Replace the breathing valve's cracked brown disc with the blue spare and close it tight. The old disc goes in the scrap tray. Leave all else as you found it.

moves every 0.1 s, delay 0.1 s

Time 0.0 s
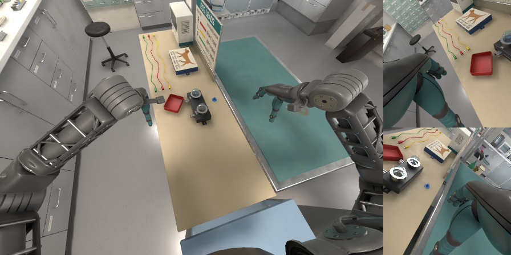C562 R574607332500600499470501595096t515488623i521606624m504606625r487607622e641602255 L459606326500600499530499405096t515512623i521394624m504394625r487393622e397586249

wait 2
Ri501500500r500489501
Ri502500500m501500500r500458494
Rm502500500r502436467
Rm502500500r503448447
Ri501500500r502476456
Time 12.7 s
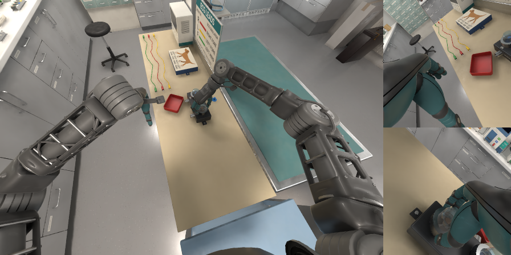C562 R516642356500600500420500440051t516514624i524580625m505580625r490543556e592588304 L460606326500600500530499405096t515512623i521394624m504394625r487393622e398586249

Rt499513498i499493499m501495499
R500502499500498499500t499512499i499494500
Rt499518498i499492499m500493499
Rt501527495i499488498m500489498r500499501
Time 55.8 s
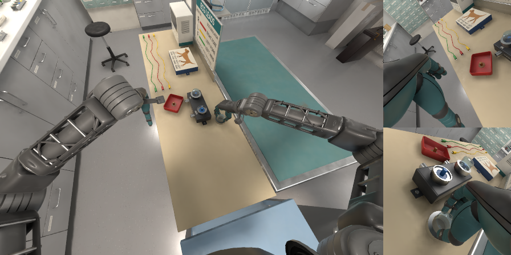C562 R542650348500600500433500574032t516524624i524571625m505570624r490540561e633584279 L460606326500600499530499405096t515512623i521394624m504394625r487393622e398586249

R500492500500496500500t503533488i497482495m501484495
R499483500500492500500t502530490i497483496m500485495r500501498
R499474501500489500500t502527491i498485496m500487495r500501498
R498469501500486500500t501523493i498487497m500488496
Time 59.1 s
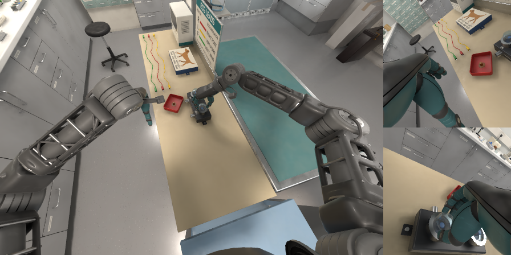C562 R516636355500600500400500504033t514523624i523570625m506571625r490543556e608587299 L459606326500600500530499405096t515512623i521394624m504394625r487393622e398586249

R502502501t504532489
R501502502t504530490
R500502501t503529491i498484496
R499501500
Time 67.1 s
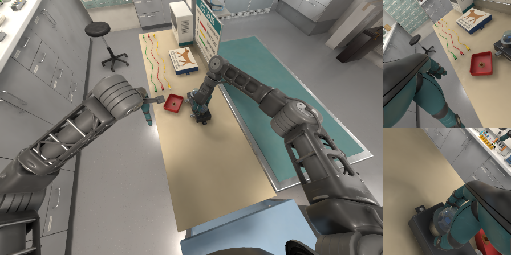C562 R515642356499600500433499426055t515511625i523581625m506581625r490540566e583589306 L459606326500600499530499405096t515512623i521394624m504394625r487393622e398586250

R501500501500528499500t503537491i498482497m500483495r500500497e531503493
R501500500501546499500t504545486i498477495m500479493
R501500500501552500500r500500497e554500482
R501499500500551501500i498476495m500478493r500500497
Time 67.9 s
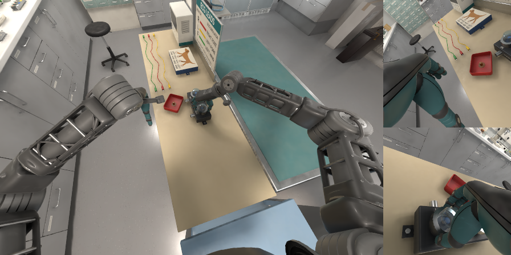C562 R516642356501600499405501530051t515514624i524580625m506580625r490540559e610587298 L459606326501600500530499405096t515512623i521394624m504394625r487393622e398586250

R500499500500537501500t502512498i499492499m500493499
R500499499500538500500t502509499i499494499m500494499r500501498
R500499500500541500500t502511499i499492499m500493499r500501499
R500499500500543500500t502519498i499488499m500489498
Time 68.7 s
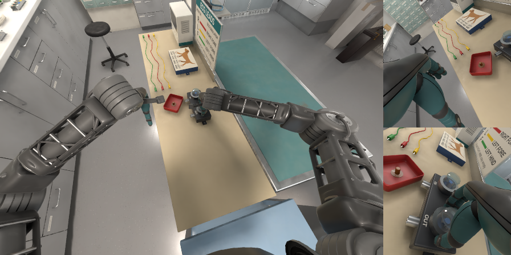C562 R516642356499600499503501600051t515513624i524579625m506579625r490542556e604590300 L460606326500600499530499405096t515512623i521394624m504394625r487393622e397586250

R499500500500557499500t504535491i498482496m500483495
R500500500499556499500t504529494i499485498m500486497e447507511
R499500499499542499500t502514499i499493500m500494499
R499500500500519499500t500501500i500501500m500501500
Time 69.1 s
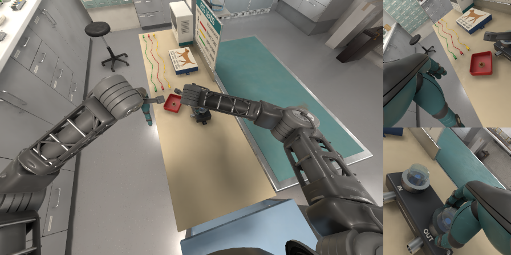C562 R516642356499600500574501567052t514512625i524579625m506579625r489543556e585594305 L459606326500600499530499405096t515512623i521394624m504394625r487393622e398586250

Rt500498500i500502500m500502500
Rt501496500i500504500m500504500
Rt501495500i500506500m500506500r500499503
Rt501497500r500499505
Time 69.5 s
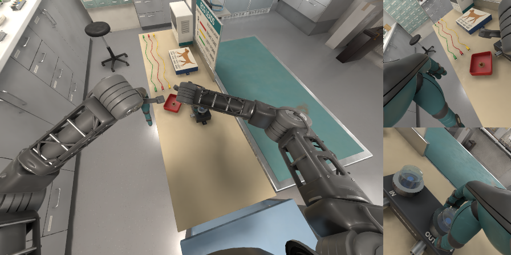C562 R516642356500600501580500560057t514510625i524582626m506582626r489543556e580595305 L460606326500600499530499405096t515512623i521394624m504394625r487393622e398586250

Rt500499500i500501500m500502500r501499505
R500499500500486500500t500501500r501499505e513494500
R500499500500463500500t500502500m500499500r500499504
R501499500500449499500r500499504
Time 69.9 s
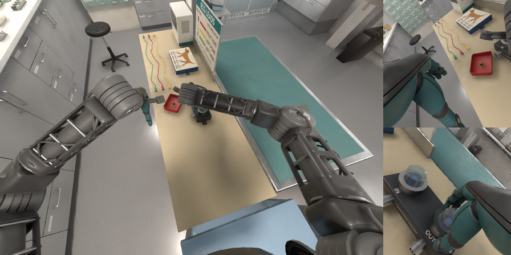C562 R515642356500600500570500572063t515507625i524585626m506586626r490541563e582594305 L459606326500600499530499405096t515512623i521394624m504394625r487393622e398586249

R501500499500445499500e549488489
R500500499500444500500
R500499500500443501500
R500499500500447501500e536489485
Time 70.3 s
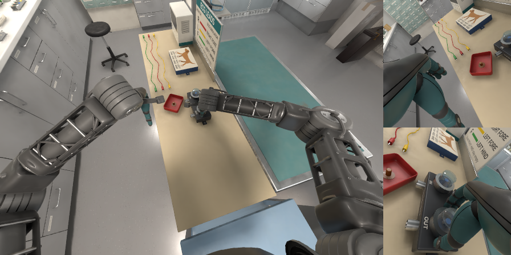C562 R516642356501600500495500600061t515509625i524585626m506585626r490541566e601589301 L459606326500600500530499405096t515512623i521394624m504394625r487393622e398586249

R500499500500454501500e525485490
R500499500500458501500
R500500501500460500500
R500500501500462500500
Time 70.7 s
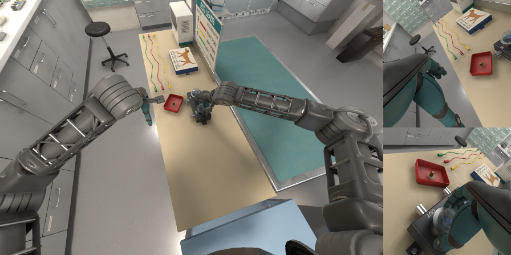C562 R516642355501600500433501574061t515509625i524585626m506585626r490541566e612584297 L460606326500600500530499405096t515512623i521394624m504394625r487393622e398586249

R500500501500463501500
R500500501500462501500
R501500501500462500500
R500500500500460500500
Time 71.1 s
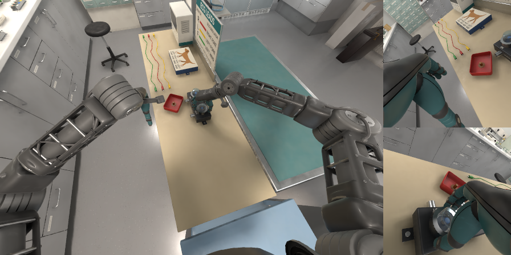C562 R516642356500600500404500527061t515509625i524585626m506585626r490541566e611585297 L460606326500600499530499405096t515512623i521394624m504394625r487393622e397586250

R500501500500454500500e467518512
R499501500500448500500
R499502499500445499500
R499500500500448499500t500504500i500496500m500495500
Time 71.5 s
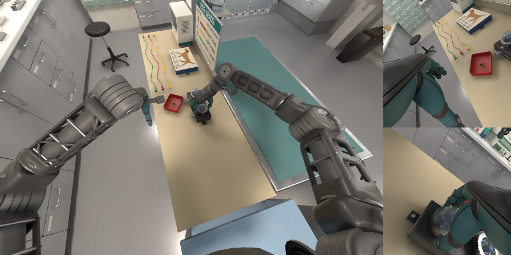C562 R516642356499600500409500457061t515509625i524585626m506585626r490541566e598591302 L460606326500600499530499405096t515512623i521394624m504394625r487393622e398586250

R500500500500467499500
R500500500500488499500i500496500m500495500
Rt500499500i500495500m500496500
R501500500500504499500t501515498i499492499m500492498r500500499
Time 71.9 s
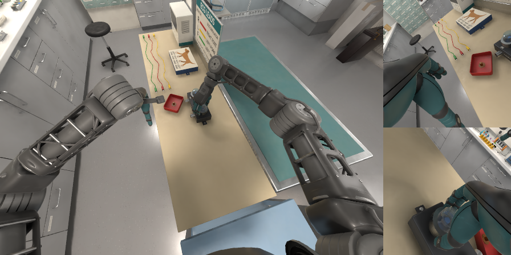C562 R515642356499600500433499426055t515511625i524581626m506581626r490541566e582590306 L460606326500600499530499405096t515512623i521394624m504394625r487393622e398586250

R501500500500524499500t502533493i498485498m500485496r500500497
R502500501501544500500t504547485i498479495m499479493e551502487
R502499500501553500500t504545486r500500497
R501499500500553501500t504542487i498477495m500478493r500500497
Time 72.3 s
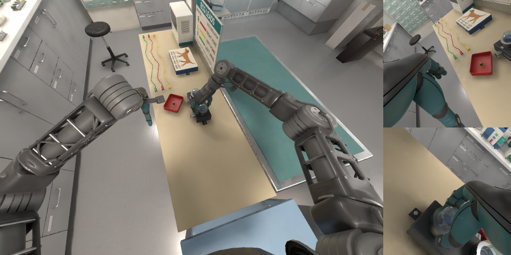C562 R516642356501600500408501461051t514514624i524580625m505580625r490541563e593590304 L460606326501600499530499405096t515512623i521394624m504394625r487393622e398586250

R500499501500549501500t504536490i498480496m500480494
R500498500500543501500t504530493i498484497m500484496r500500497
R500498500501540501500t503521497i498488499m500488498r500501497
R500498500501539501500t503515498i498491499m501491498
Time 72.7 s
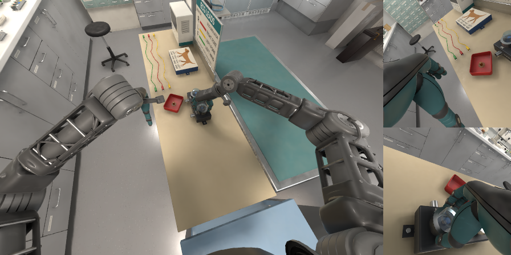C562 R516642356501600499404501529051t514514624i525580625m505580625r490541560e609589297 L459606326501600499530499405096t515512623i521394624m504394625r487393622e398586250

R500498500500539501500t502511499i498493500m501493499r500501497
R500499500500539500500t502507499i499494499m500494499r500501498
R500499500500542500500t502511499i499493499m500492498
R500499500501544500500t502519497i499488498m500488497r500501500
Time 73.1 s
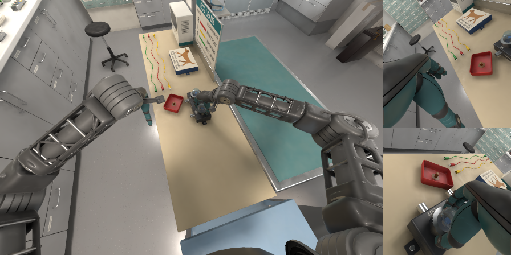C562 R516642356500600499437501577053t515513624i524581625m506580626r490542556e613588296 L459606326500600499530499405096t515512623i521394624m504394625r487393622e398586249

R499499500501548500500t503531493i498482497m500483495r500500501
R499499500500553500500t504539489i498479496m500479494e467509514
R499499500500555500500t503538490m499480495r500500499
R499499500500556500500t503536491i497481497m499481495
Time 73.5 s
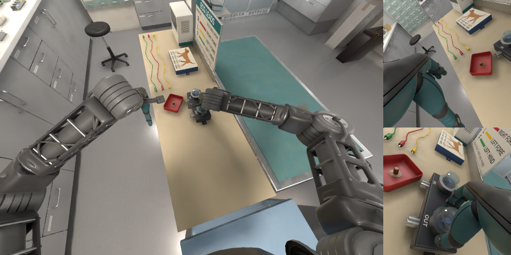C562 R516643356499600499505501600051t515513624i525579625m506579625r490542557e604592299 L460606326500600499530499405096t515512623i521394624m504394625r487393622e398586250

R500499500500557499500t503533492i497483497m500483496e449509513
R500499500500556499500t503526495i498487498m500487497
R500499500500539499500t501512499i500494500m500494499
R500499500499517499500t500499500i501500500m500501500
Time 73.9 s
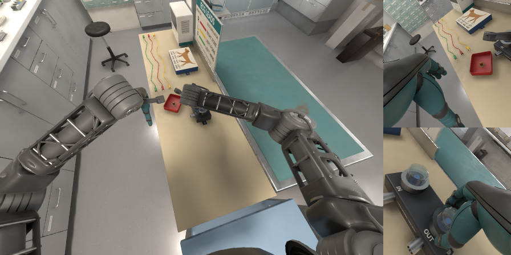C562 R516642356499600500576500566051t515513624i524579625m506579625r490543556e584596304 L459606326500600499530499405096t515512623i521394624m504394625r487393622e398586250

Rt500498500i500503500m500502500
R500500500500499499500t500496500i500504500m500504500
R499499500500483500500t500495500i499507500m500507500r500499504
R499499500500461500500t500497500i500504500m500505500r500499505
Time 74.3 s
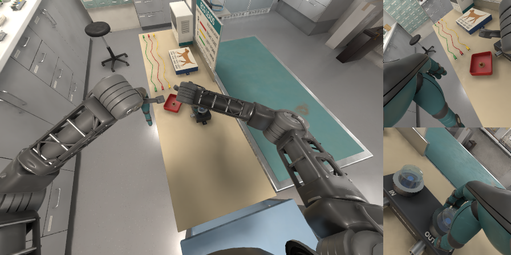C562 R516642356500600500578500563058t515509625i524583626m506582625r490543556e579597304 L459606326500600499530499405096t515512623i521394624m504394625r487393622e398586250

R501499500501448500500t500499500i500501500m501502500r500499505e548488493
R501500499501444500500t500502500i500499500r500499506
R500499500500444500500r500499505
R500500499500444500500m500499500r500499504e542488485
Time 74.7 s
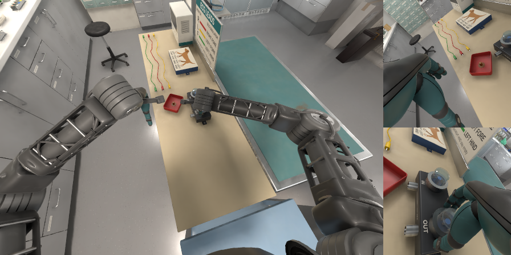C562 R516642356500600500524500597063t515507625i524585626m506586625r490541562e597593302 L460606326501600500530499405096t515512623i521394624m504394625r487393622e397586250

R500500500500448500500
R501500500500453500500e524487490
R500499500500456501500
R500499501500459501500
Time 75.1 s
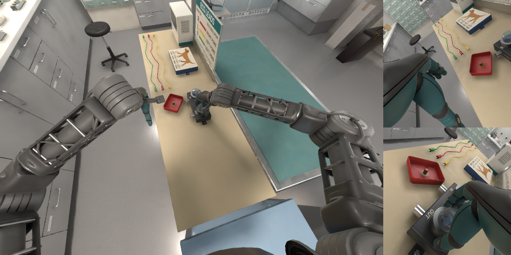C562 R516642355501600500449501586062t515508625i524585626m506585625r490540566e611588297 L460606326501600500530499405096t515512623i521394624m504394625r487393622e397586250

R500500501500461501500
R500500501500462501500
R500500501500462500500
R500500501500462500500
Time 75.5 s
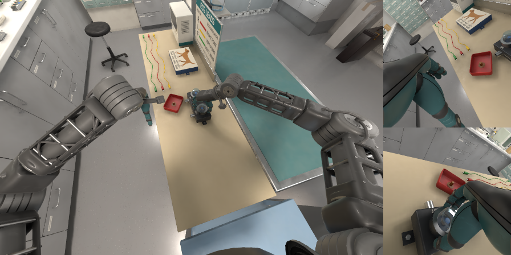C562 R516642356500600500407500536062t515508625i524585626m506585625r490540566e612587296 L460606326500600499530499405096t515512623i521394624m504394625r487393622e398586249

R500501500500459500500
R500501500500453499500e465504516
R499500500500449499500
R499500500500446500500
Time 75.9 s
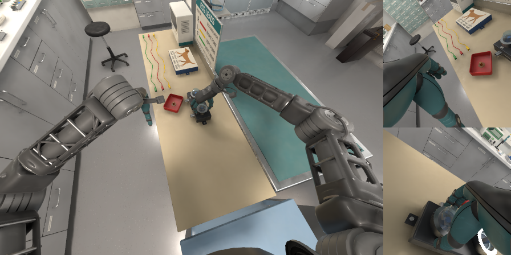C562 R516642356500600500404500472062t515508625i524585626m506585625r490540566e602590301 L460606326500600499530499405096t515512623i521394624m504394625r487393622e397586250

R499501499500451500500t500504500i500495500m500495500
R499500500500472499500
R500500500500491498500t500504500m500495500
Rt500502500m500499500
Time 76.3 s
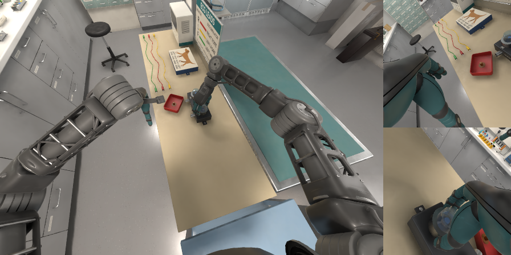C562 R515642356499600500432499426057t515510625i524581626m506581625r490540566e583589306 L459606326500600500530499405096t515512623i521394624m504394625r487393622e398586249

Rt501519498i499491499m500491498r500500499
Rt503536492i498482497m500483495r500500497
Rt504545486i498477495m499479493
R501500500500507500500r500500497e509499499
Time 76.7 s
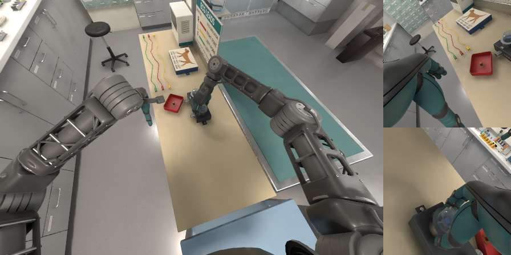C562 R515642356500600500433500426052t515512625i524580625m506579625r490540565e582589306 L460606326500600500530499405096t515512623i521394624m504394625r487393622e398586249

R501500500500528500500t505544486i498476495m499477493r500500497
R501500500500546500500t504539489i497478496m500479495e551503486
R501499500500552501500t503532492i497482497m500483496r500500497
R501499500501551501500t502523495i498487498m501487497r500501497
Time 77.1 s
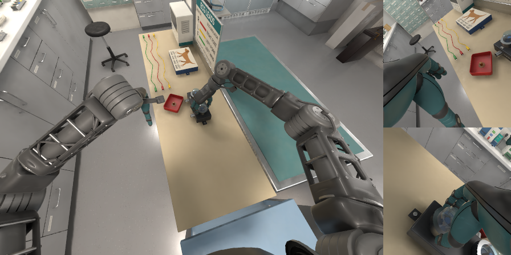C562 R516642356501600500407501464051t515514625i524580625m505579625r490540560e594590304 L459606326501600499530499405096t515512623i521394624m504394625r487393622e398586250

R500499500501546501500t502514498i499491499m501491498e536493485
R500499501500541501500t501510499i499492500m501493499r500501497
R501498500500539501500t502508499i499494499m500494499r500501498
R501498500500538501500t501510499i499493499
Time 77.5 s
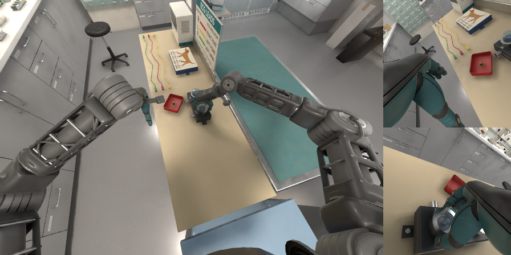C562 R515642356500600500404500529053t515512624i524580626m507580625r490541557e610587298 L459606326501600499530499405096t515512623i521394624m504394625r487393622e398586249

R501499500500537500500t502517498i499490499m500490498r500501500
R500499500500538500500t503527495i498484498m500485496
R500499500500541500500t504537491i498479496m500480494
R500498500500544500500
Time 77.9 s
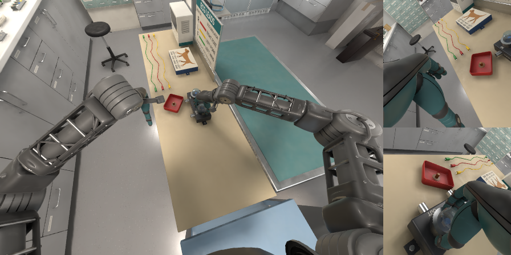C562 R516642356500600499435500576052t514513624i524580626m506580625r490542556e613586296 L459606326500600499530499405096t515512623i521394624m504394625r487393622e398586249

R500499500500548500500t504534492m499481495
R500499500500552500500t504531493i497482497m499482495
R500499500500555499500t503527495i497485498m500485497r500501499e459509516
R499499500500557499500t502522496i498488498m500488497
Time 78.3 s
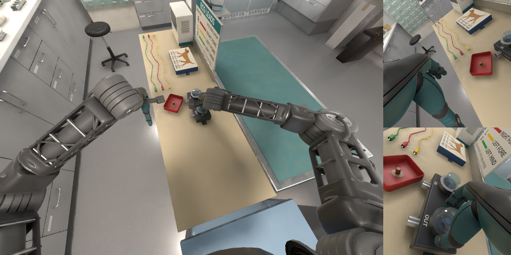C562 R516642356499600499492501600051t515513624i525579625m506579625r490543556e605590299 L460606326500600499530499405096t515512623i521394624m504394625r487393622e398586250

R499499500500557499500t501518498i498490499m500490498
R500500499500556499500t501514498i499492499m500492498e449509510
R500500499500542499500t500507500i499496500m500496500e462502507
R499499499500519499500t500501500i501500500m501500500
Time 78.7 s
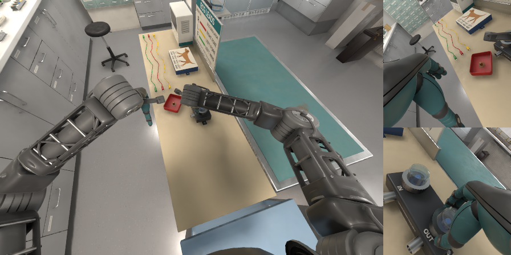C562 R516642356499600500569501572052t515512625i524579625m506579625r490544556e584594304 L460606326500600499530499405096t515512623i521394624m504394625r487393622e398586250

Rt501498500i500502500m500502500
Rt501496500i500504500m500504500
R499500500500485499500t500495500i499506500m500506500r500499503
R500500501500463499500t500497500r500499505e532490497
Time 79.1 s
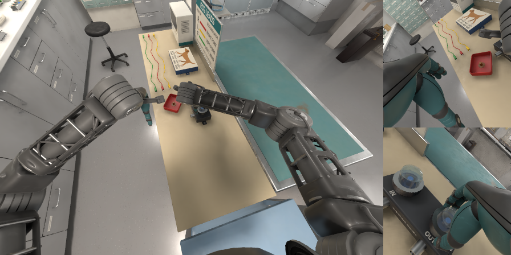C562 R516642356500600500578500562059t516509625i524583626m506583626r490543556e580594305 L459606326500600499530499405096t515512623i521394624m504394625r487393622e398586250

R502499500500449500500t499500500i499501500r500499505
R502499500500445500500m500500499r500499505
R500499500500444500500t500502500r500499505e547489486
R499500499500444500500m500499500r500499504
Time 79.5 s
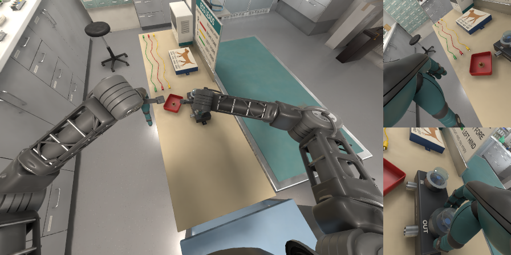C562 R516642356501600500516500599063t515508625i523585626m506586625r490542562e596591303 L460606326501600500530499405096t515512623i521394624m504394625r487393622e397586249

R500499500500447500500r500499503
R501499500500452501500e526486489
R500499501500456501500r500499501
R500499501500460501500
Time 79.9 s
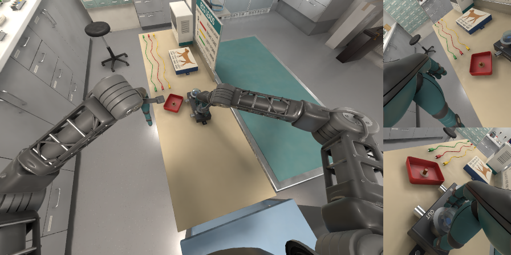C562 R516642355501600500443501582062t515509625i523585626m506585626r490541566e611585297 L460606326501600500530499405096t515512623i521394624m504394625r487393622e397586250

R500500501500462501500
R501500501500463501500
R500500501500463500500
R500500501500462500500
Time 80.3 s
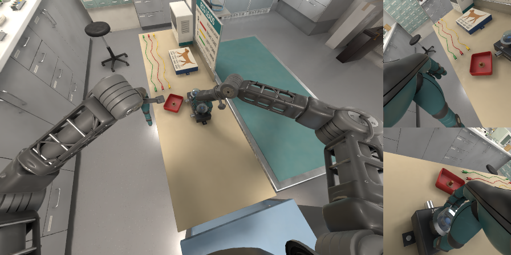C562 R516642356500600500411500545062t515509625i523585626m506585626r490540566e612584297 L460606326500600499530499405096t515512623i521394624m504394625r487393622e398586250

R499501501500460500500
R500501500500454499500e466518512
R500501500500447499500
R499502499500444500500
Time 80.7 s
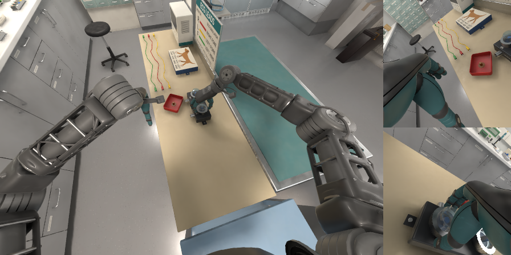C562 R516642356500600500401500485062t515509625i523585626m506585626r490540566e603589301 L460606326500600499530499405096t515512623i521394624m504394625r487393622e397586250

R499499500500449500500t500504500i500496500m500495500
R500499500500470499500
R500500500500490499500t500504500i500496500m500495500
Rt500499500i500496500m500496500
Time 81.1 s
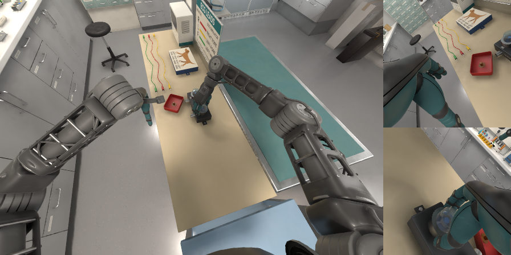C562 R515642356499600500433499426056t515511625i523582626m506581626r490540566e583590306 L459606326500600500530499405096t515512623i521394624m504394625r487393622e398586249

R501500500500506499500t499500500i501500500m500499500
R501500500500526499500t501519498i500492499m500491498r500500498e530502494
R502500501500545499500t503536492i499484497m500483495r500500497
R502500500500553500500t505546486i498477495m499478493
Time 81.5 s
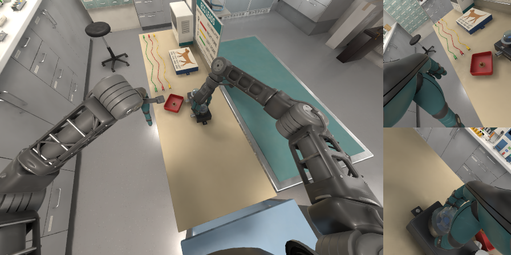C562 R515642356500600500416500445052t514512625i524580626m506579625r490540565e588590305 L459606326500600500530499405096t515512623i521394624m504394625r487393622e398586249

R501500499501553501500t505543487r500500497e550496481
R501499499501548501500t505541487i497476495m499477493r500500497
R500499499500543501500t505535491i497480497m500481495
R500499499500541501500t505528494i498484498m501484496r500500497
